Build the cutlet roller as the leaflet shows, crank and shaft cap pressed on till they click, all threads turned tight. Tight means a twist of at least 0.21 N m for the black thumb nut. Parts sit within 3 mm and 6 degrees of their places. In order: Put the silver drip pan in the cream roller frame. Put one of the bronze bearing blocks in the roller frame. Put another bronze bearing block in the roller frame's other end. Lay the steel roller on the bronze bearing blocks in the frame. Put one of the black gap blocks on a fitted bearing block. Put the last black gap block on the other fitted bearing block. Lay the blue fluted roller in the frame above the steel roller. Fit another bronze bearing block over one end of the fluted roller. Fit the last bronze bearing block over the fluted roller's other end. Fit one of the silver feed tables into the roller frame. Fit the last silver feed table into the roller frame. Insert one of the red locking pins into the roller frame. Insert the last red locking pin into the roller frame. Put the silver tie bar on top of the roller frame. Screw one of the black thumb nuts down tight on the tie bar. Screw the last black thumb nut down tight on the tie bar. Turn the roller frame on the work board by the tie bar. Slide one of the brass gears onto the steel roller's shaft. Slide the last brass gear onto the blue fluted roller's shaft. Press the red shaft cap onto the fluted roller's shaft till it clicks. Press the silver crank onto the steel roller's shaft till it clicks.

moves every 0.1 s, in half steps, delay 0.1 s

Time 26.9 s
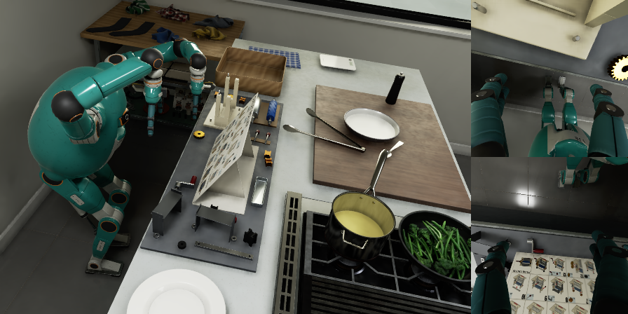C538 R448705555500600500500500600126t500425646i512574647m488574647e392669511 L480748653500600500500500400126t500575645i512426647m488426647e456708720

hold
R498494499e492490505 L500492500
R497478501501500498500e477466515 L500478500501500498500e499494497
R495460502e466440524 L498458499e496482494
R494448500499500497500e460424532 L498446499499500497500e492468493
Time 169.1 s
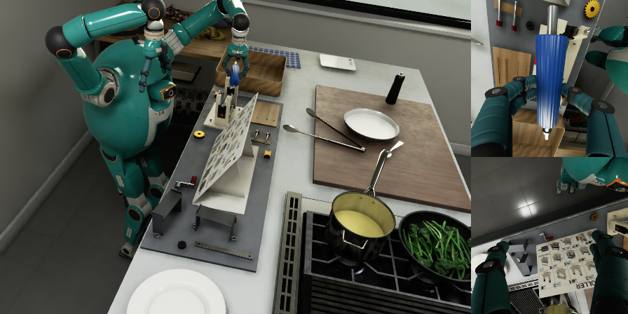C538 R450665558501600501542499591126t500425646i512574647m488574647e381634546 L520704659500600500400500506034t500525645i512474647m488475646e505653731

L477516494500522500500
L482514496500514500500
L488510498500508500500
L494506500
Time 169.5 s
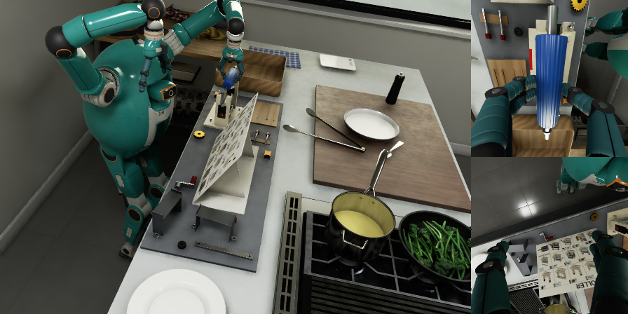C538 R450665558501600501542499591126t500425646i512574647m488574647e381634546 L516708658500600500402500521034t500525645i512474647m488475646e505654731

L496500499
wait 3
L500498500
hold
hold
L500500500
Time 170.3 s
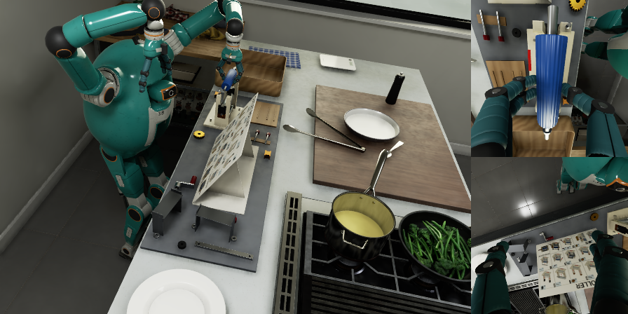C538 R450665558501600501542499591126t500425646i512574647m488574647e381634546 L515709658500600500402500522034t500525645i512474647m488475646e505654731

L498504499
L498512499
L498520499498502499500
L498526499
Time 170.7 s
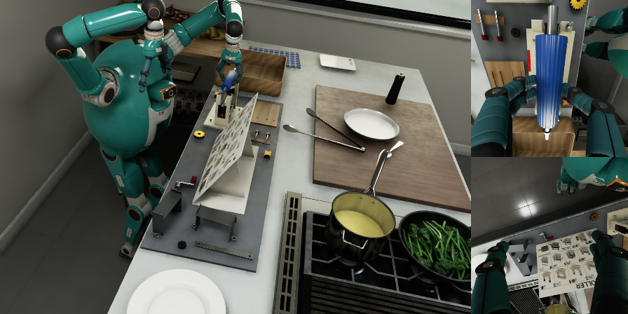C538 R450665558501600501542499591126t500425646i512574647m488574647e381634546 L515711658500600500402500522034t500525645i512474647m488475646e506655731

L499530502e502504501
L500532500e503504497
L498532499e504506501
L498522499
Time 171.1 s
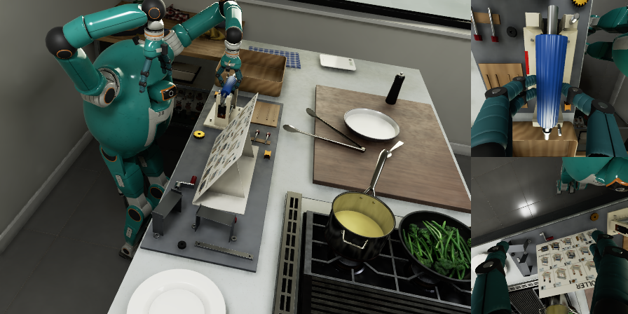C538 R450665558501600501542499591126t500425646i512574647m488574647e381635546 L515719658500600499403500522034t500525645i512474647m488475646e507656732

L500514500
L500506500
L500502500
hold
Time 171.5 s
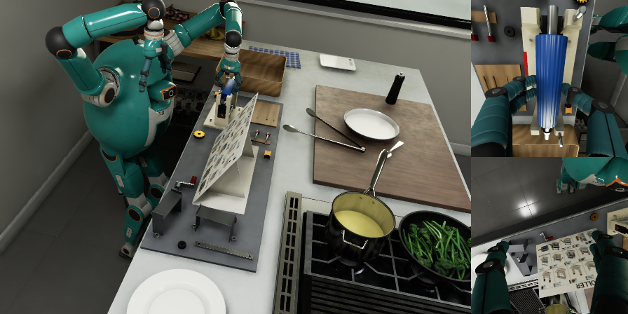C538 R450665558501600501542499591126t500425646i512574647m488574647e381635546 L515722658500600499403500522034t500525645i512474647m488475646e507657732

L500498500
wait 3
L498498499
L498500499501498498500
L500504500
L500506500
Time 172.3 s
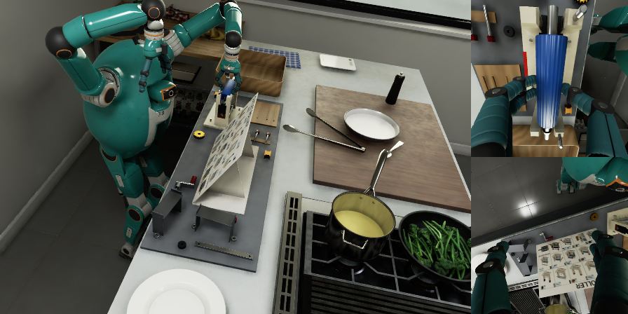C538 R450665558501600501542499591126t500425646i512574647m488574647e381635546 L515722658501600499402501522034t500525645i512474647m488475646e507657731

L500508500
L500508500
L500510500t500473489i500525490
L500512500
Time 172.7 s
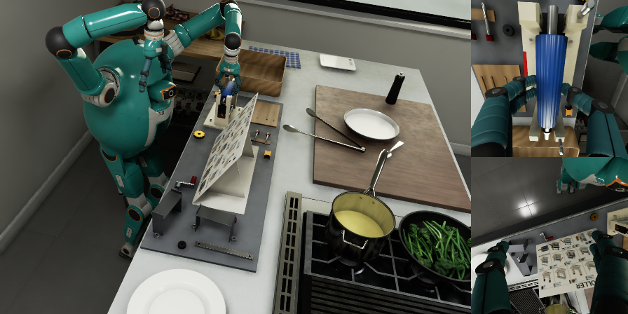C538 R450665558501600501542499591126t500425646i512574647m488574647e381635546 L515725658501600499402501522034t500525645i512474647m488475646e508658731

L500512500
L500510500
L498506499
L498504499
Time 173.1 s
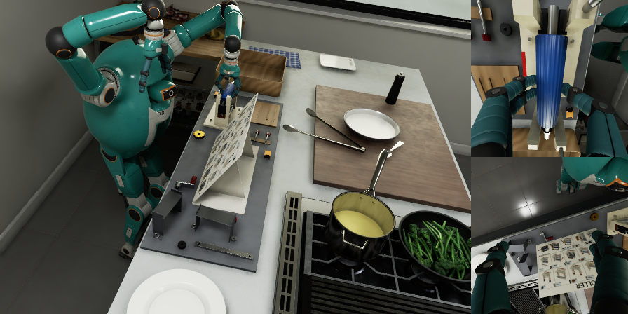C538 R450665558501600501542499591126t500425646i512574647m488574647e381635546 L515728658501600500402501522034t500525645i512475647m488475646e509659731

hold
hold
L500500500t500479493i500519494m500518494
Lt500493498i500507498m500506498
Lt500501500i500499500m500499500
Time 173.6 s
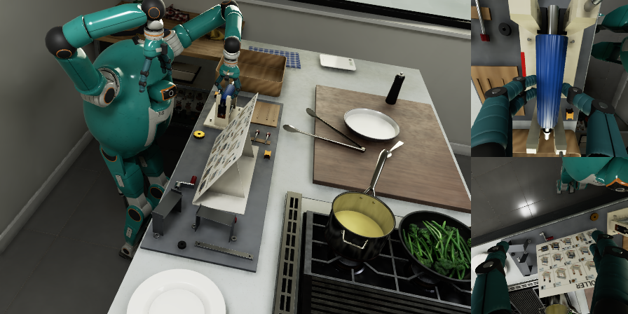C538 R450665558501600501542499591126t500425646i512574647m488574647e381635546 L515728658501600499402501522034t500526645i512475647m488475646e509659731

Lt500502500i500498500m500498500
Lt500503500i500497500m500497500
Lt500503500i500496500m500496500
Lt500505500i500495500m500495500
hold
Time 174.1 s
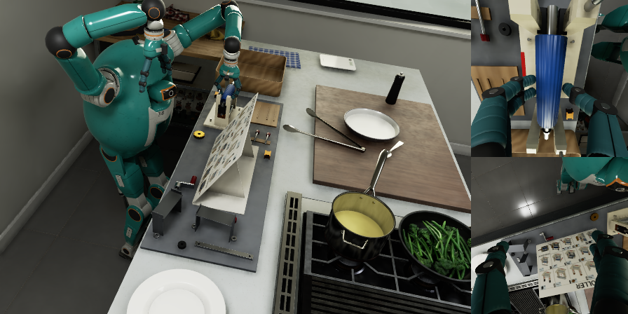C538 R450665558501600501542499591126t500425646i512574647m488574647e381635546 L515728658501600500402501522043t500530645i512470647m488470646e509660731

Li500498500m500498500
hold
L500498500
L500490500
L500480500
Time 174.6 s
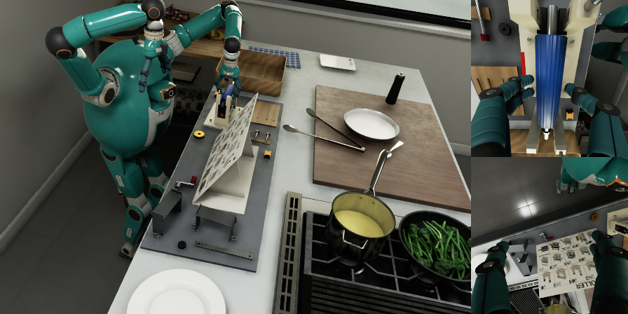C538 R450665558501600501542499591126t500425646i512574647m488574647e381635546 L515728658501600500402501522048t500533645i512468647m488468646e509659731

L500462500
L502444501
L502436501
L500438500e486476497
